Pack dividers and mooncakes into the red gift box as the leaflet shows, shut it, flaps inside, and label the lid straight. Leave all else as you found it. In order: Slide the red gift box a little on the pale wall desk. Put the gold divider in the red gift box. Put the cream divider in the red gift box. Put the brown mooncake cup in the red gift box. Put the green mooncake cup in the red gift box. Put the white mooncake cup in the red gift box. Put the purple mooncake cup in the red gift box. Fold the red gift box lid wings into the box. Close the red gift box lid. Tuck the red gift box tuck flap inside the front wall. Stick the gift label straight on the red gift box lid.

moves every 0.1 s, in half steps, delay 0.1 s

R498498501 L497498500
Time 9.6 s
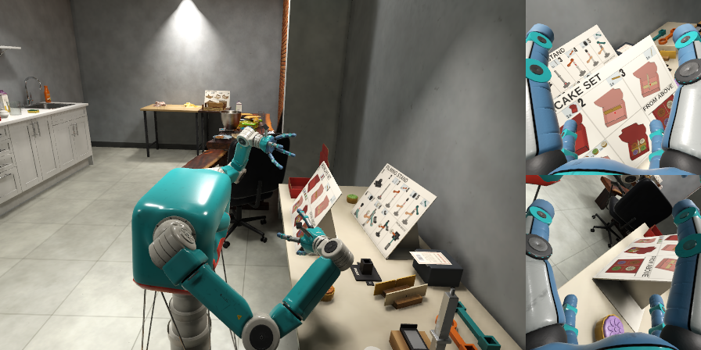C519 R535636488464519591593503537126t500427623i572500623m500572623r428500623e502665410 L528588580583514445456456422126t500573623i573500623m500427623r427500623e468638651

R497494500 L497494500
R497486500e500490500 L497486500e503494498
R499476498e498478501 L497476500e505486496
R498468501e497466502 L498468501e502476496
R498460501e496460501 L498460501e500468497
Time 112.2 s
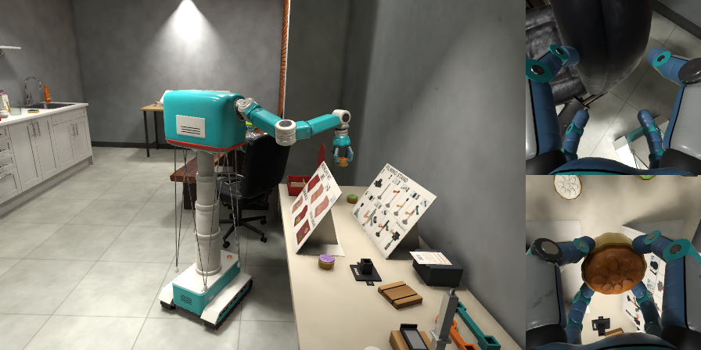C519 R603612633514599500572490431052t500468623i533500622m500534623r467500623e529575607 L476646828553576537585455472084t500549623i549500624m500451623r451500623e376591812

Rm495471489
Rm495471489
Rm495471489
Rm495471489
Rm495471489
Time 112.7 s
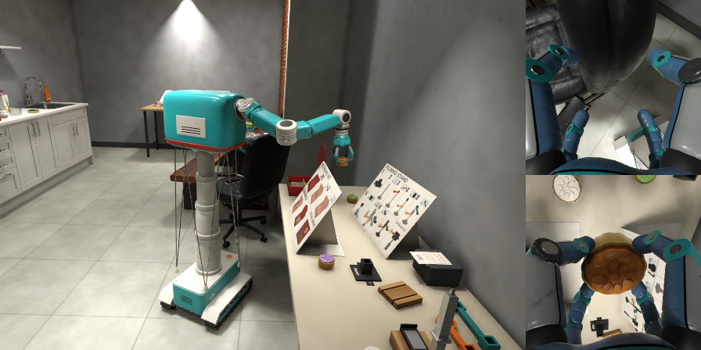C519 R603612633514599500572490431052t500468623i533500622m500534623r467500623e529575607 L475646828553576537585455472084t500549623i549500624m500451623r451500623e375591812

Rm495471489
Rm495471488
Rm495471488 L500498500500498500500t500504500i504500499m500496500r496500500 B500500500
Rm495471488 L506500499502484499500t500513500i512500499m500487500r487500500
Rm495471489 L510502493501472497500t500521500i520500499m500479500r479500500
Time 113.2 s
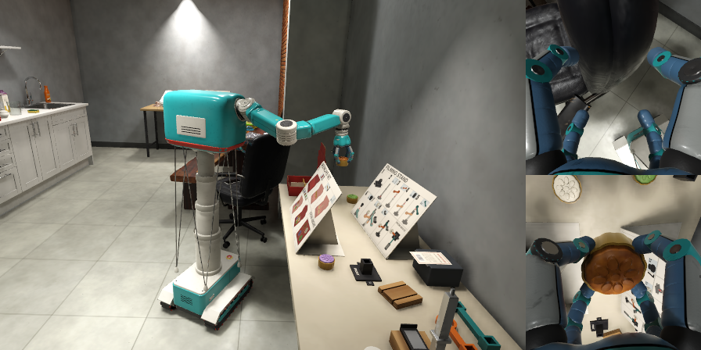C519 R603612633514599500572490431052t500468623i533500622m500534623r467500623e529575607 L475646828552576538585455474088t500551623i551500623m500450623r450500623e376592811

Rm495471489 L514504497501466497500t500517501i520500500m500481500r480500500
Rm495471489 L517506503502466499500m500487500
Ri473499488m495471488 L515506504504472498500t500506500
R498496496i473499488m495471488 L514504506504480498500t500503499
Ri473499488m495471488 L516504514502488499500
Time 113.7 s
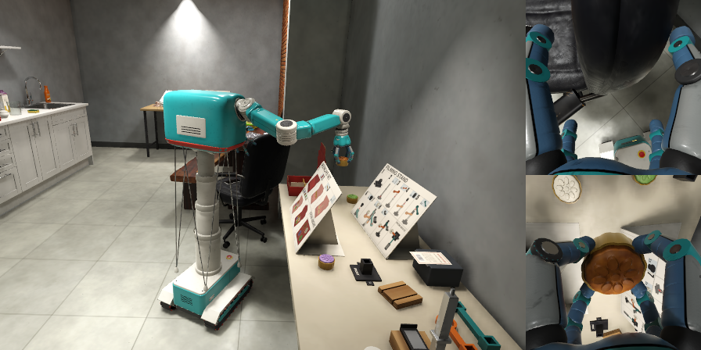C519 R603612634514599500572490431052t500468623i533500622m500534623r467500623e529575607 L478648829542575552588453497126t500571624i573500623m500427623r427500623e384597807

Ri473499488m495471489 L515506521500494500500
Ri473499488m495471489 L505504518500500500500
Ri473499488m495471488 L492502511500504500500t500499500
Ri473499488m495471488 L476500505500508500500
Ri473499488m495471489 L462500501500508500500t500497501
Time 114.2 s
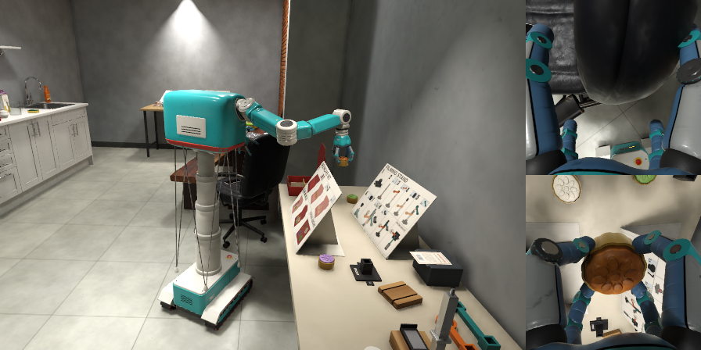C519 R603612633514599500572490431052t500468623i533500622m500534623r467500623e530575607 L480649832540574553588453499126t500575622i573500623m500427623r427500623e386598806

Ri473499488m495471489 L453500499500510500500t500496502
R497496499i473499488m495471489 L450498498499510498500t500495503
Ri473499488m495471489 L450498498499510498500
Ri473499488m495471489 L448498499500510500500t500494503
Ri473499488m495471489 L449500501498510501500
